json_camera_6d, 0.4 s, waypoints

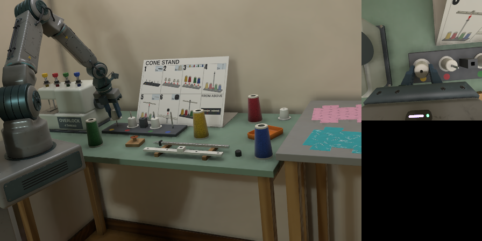R -289 -28 1931, 26 82 52, 89 2 -46, 36. Base. Camera 595, -13 -94 -30
{"arm": {"position": [-0.289, -0.028, 1.931], "rotation": [0.387, -0.579, 0.718, 0.885, 0.017, -0.464], "gripper": 0.036}, "base": [0.000, 0.000, 0.000]}

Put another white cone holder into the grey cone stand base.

{"arm": {"position": [-0.285, 0.004, 1.941], "rotation": [0.388, -0.580, 0.717, 0.885, 0.018, -0.465], "gripper": 0.062}, "base": [0.000, 0.000, 0.000]}
